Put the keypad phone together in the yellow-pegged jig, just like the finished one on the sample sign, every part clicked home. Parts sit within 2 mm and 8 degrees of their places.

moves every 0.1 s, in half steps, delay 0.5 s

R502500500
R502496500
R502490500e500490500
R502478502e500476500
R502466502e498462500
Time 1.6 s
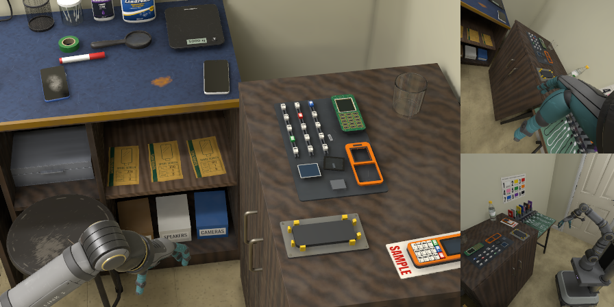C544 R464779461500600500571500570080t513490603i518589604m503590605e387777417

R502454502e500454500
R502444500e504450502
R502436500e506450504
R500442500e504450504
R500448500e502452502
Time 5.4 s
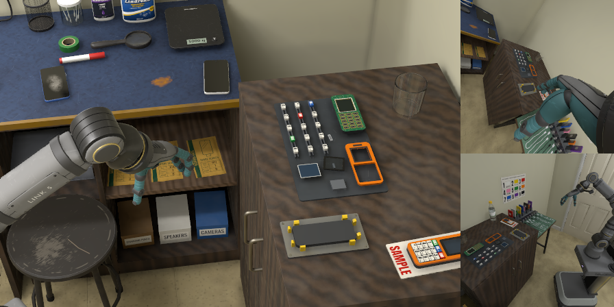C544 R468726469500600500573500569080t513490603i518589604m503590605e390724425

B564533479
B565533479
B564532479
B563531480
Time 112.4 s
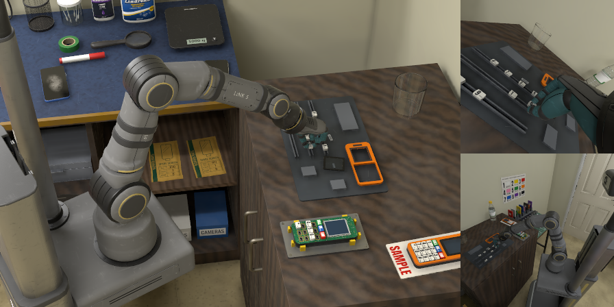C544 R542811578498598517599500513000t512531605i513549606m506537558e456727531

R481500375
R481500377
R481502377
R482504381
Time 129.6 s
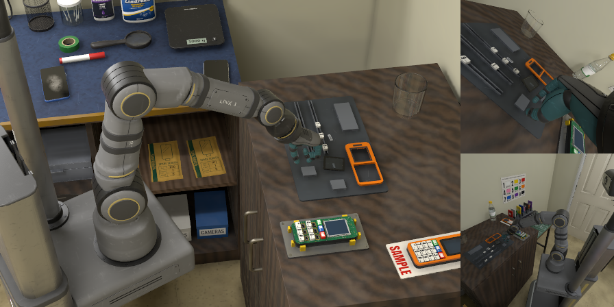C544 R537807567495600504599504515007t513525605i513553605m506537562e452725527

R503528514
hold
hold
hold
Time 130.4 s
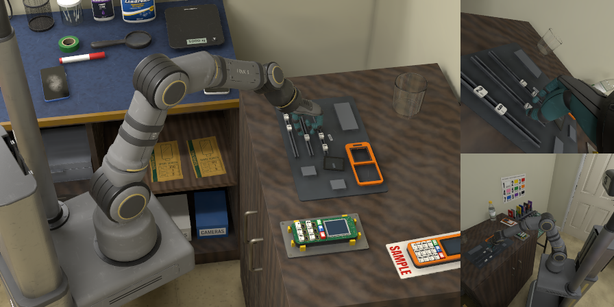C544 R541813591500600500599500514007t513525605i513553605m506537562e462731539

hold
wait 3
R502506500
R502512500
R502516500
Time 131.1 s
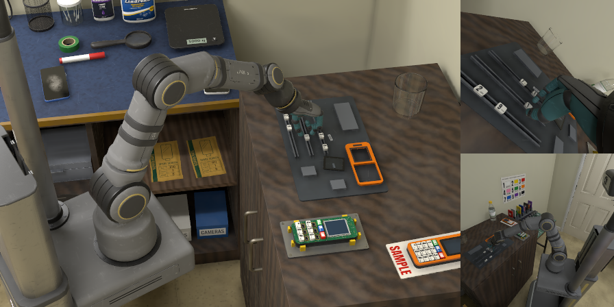C544 R541813591500600500599500514007t513525605i513553605m506537562e462731539

R502514500
R502510500
hold
hold
hold
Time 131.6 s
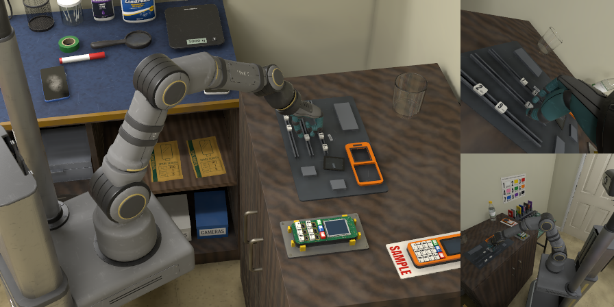C544 R541815591500600500599500514007t513525605i513553605m506537562e463731539

Rt500505500i500495500
hold
Rt500505500i501495500
Rt500505500i501494500
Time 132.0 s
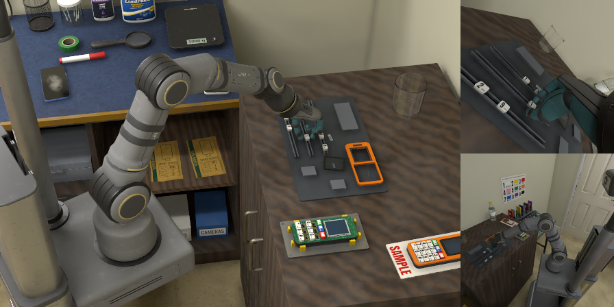C544 R541816591500600500599500514007t513525605i513553605m506537562e463732540

Rt500503499i500497499
Rt501505498i501495498m500500498
R500490498m500500497
R500476498t500507498i501492498
R501462480m500500497
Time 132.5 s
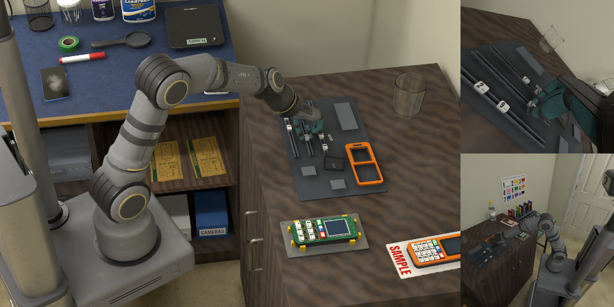C544 R541816591500600500599500514001t513529605i513549606m506537562e463732540

R501456450
R500462414
R498474388
R497488374
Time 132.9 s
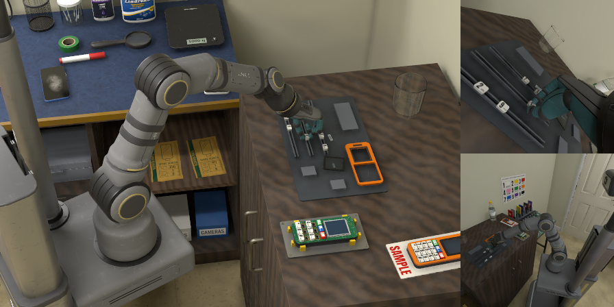C544 R541816591500600500599500514001t513530604i514549605m506537560e463731540

R499496370
R499500368
R499500370
R499500370
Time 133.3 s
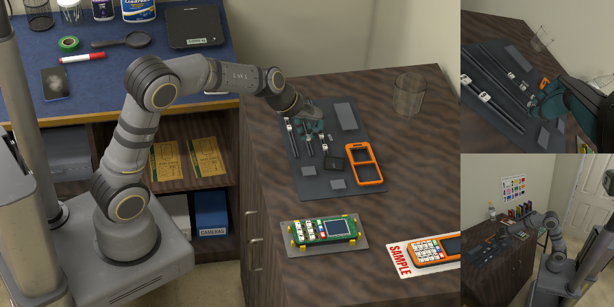C544 R541808581500600500599500514000t512529605i513548606m506537558e459728534

R499500370
R499500372t502507498i501494498m500500499
R499502376
R501506394
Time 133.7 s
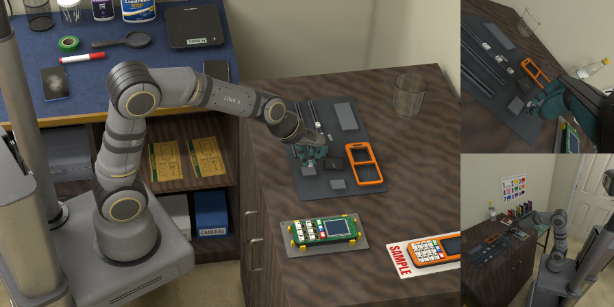C544 R540808557500600500599499514000t512529605i513548606m506537558e451725526

R501514422
R501516454
hold
R502504494
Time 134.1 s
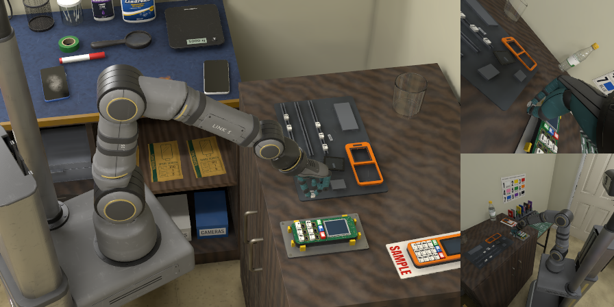C544 R540808534500600500599500514001t512529605i513548606m506537557e446724521

hold
hold
R500500500
R500502500500502500500
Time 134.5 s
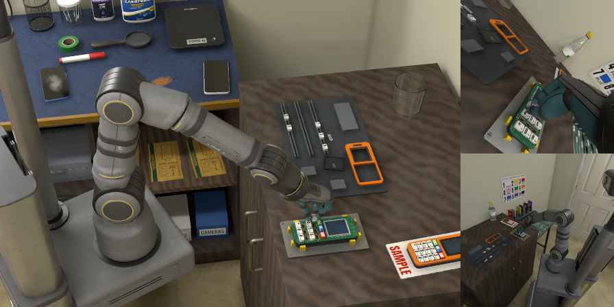C544 R540810520500600500599500514001t513530605i513548606m506537557e447724520

R500504500500504500500
R502506500500506500500
hold
R500502500t500504499i500497499
R498500500t499500500i500499500
R498500498t500499500i500501500
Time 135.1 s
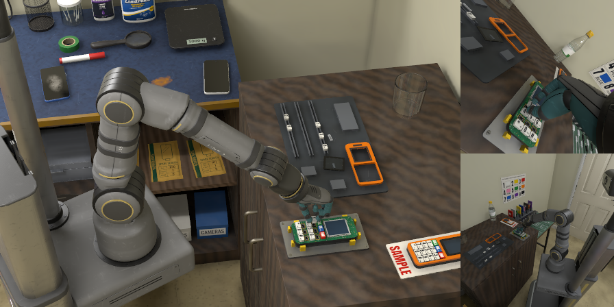C544 R540810520500600500599500513001t513530605i513548606m506537557e447724520

Rt500498500i500501500
Rt501498500i500502500
Rt501497500i500503500
R500498500
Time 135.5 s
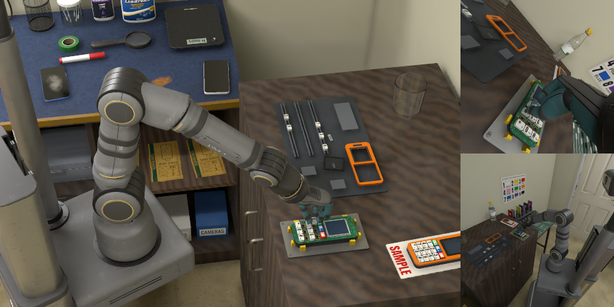C544 R540811520500600500599500511001t513529605i513548606m506537557e447724520

R500494500t500499500m500500502
R496492500501498508500m500499503
R490494499497496520500t499501500m500499503
R486498495496494524500m500499503
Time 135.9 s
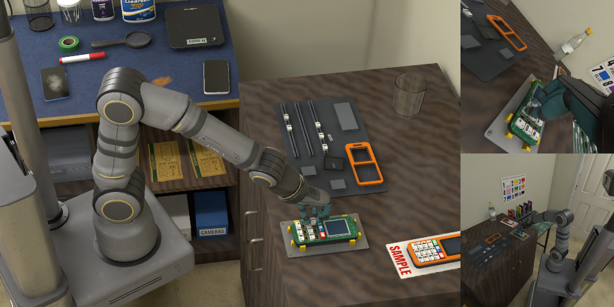C544 R540811520500600500599500511004t513527605i513550606m506537557e447724520

R490504497i500500499m500500502
R496508498
R498512498500500504500i500498499m500501501
R498512498
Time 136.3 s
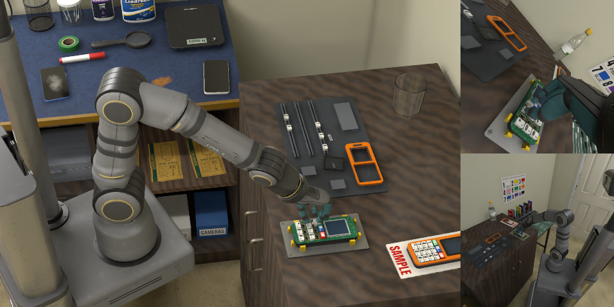C544 R539810520498600500599502512006t513525605i513552606m506537559e447724520

Ri500497500
hold
Ri500496499
Ri500496499
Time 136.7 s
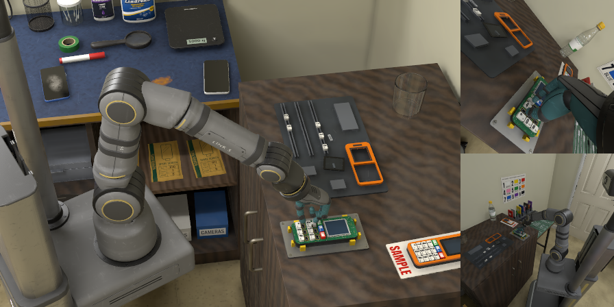C544 R537810519489599498598511514006t513526605i513555606m506536561e448724520

hold
R496512498i500495499
R496514498
R496516498
Ri500495499
R496518498
Ri500495499
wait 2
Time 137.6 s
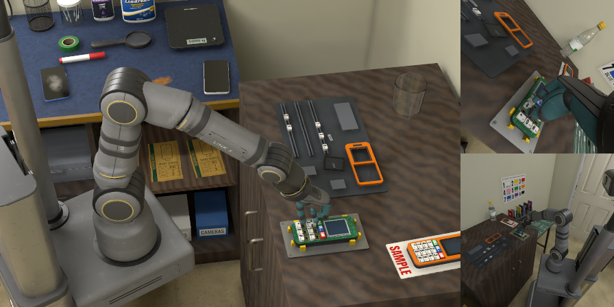C544 R538810519489599498598511514006t512526605i513553605m506537562e449724520

R494514498
R494510498i500495500
R494508498
R494504498
R494496498
R496488498
R498478498i501493498
R500472500i500498499
R502478500i499503500
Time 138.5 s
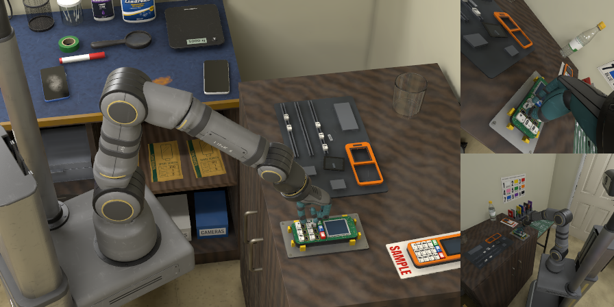C544 R538810519489599498598511514006t512526605i513553606m506537562e448724520

Ri499504501
hold
Ri500502500
hold
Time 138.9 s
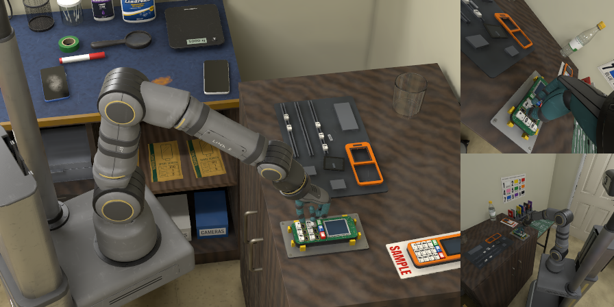C544 R537808519488599498598512514004t512526605i513548605m506537562e447724520

hold
hold
R502500502
hold
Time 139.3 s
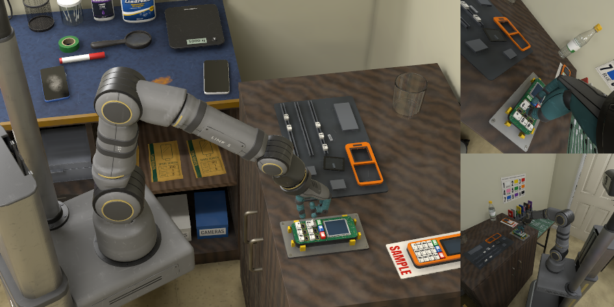C544 R537805519488599498598513514005t512526605i513552605m506537562e446724520

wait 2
R502502502498516498500t500498500i499503500
R502504502498532496500t500496500i499504500
R504504502496542496500
R504504502496544496500i500502500
R504504502496544496500
R504504502496544496500
R504502502496544496500
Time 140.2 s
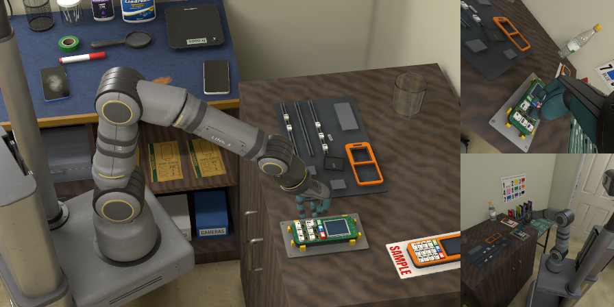C544 R537806519488599498599512508007t512526605i513553605m506537562e446724520

R504502500496546498500
R504502500496546498500
R504504500496546498500
R504504502496544498500
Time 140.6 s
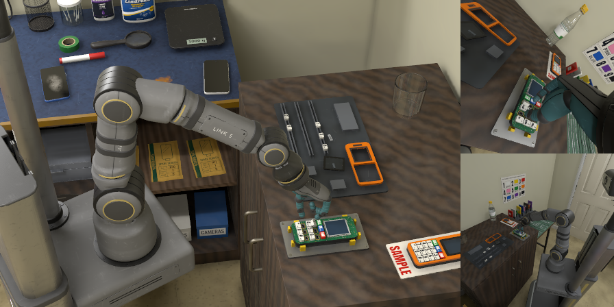C544 R538806519490599499598510484011t512523605i513556605m506537562e445724520

R504504502494544498500
R504504502494544500500
R504504502494544500500
R504504502496544500500
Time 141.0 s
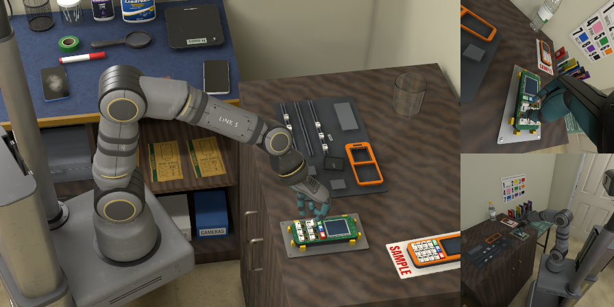C544 R538807519491600499590508458011t512523605i513556605m506537562e447724521

R504504500496544500500
R506504500496544500500
R506504500494544500500
R506504502494544502500
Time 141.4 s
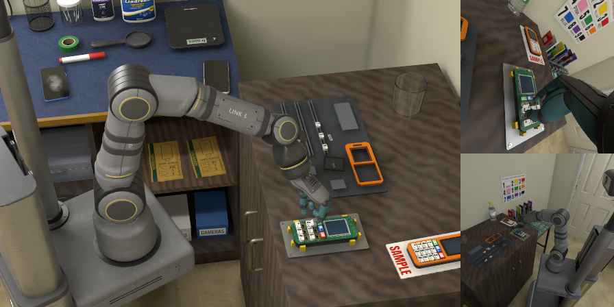C544 R539808520492600498575505434011t512523605i513556605m506537562e452725523

R504504502494544502500
R504504502496544502500
R504502500496542502500
R502502500498528502500
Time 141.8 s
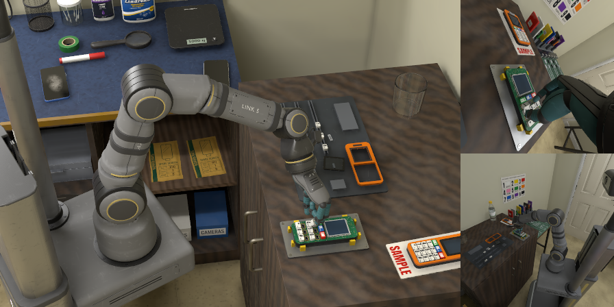C544 R539808520491600498551503414011t512523605i513556605m506537562e460727526

R502500500498514502500
hold
hold
hold
